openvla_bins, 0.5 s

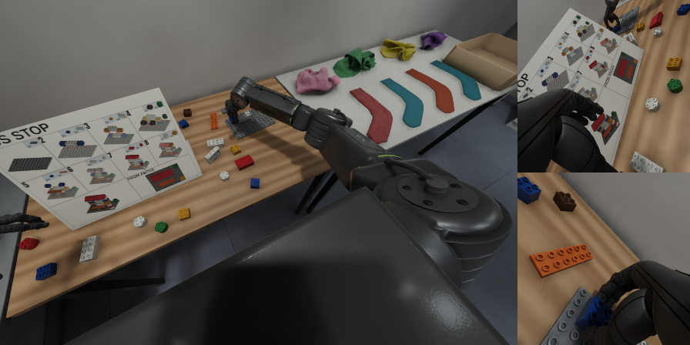R -110 -237 750, -1 51 86, -52 -74 43, 26, tips 12 20 104, 19 59 105, 6 59 105, -8 36 47, -18 35 43. L -470 150 338, 0 50 86, -24 84 -49, 81, tips 13 10 103, 18 -89 104, 3 -90 105, -11 -90 102, -24 -88 86. Base. Camera 560, 0 -50 -86

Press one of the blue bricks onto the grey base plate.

128 130 132 128 128 128 35 128 128 128 128 128 128 128 128 128 128 128 128 128 128 128 128 128 128 128 128 128 255 128 128 128 128 128 128 128 128 128 128 128 128 128 128 128 128 128 128
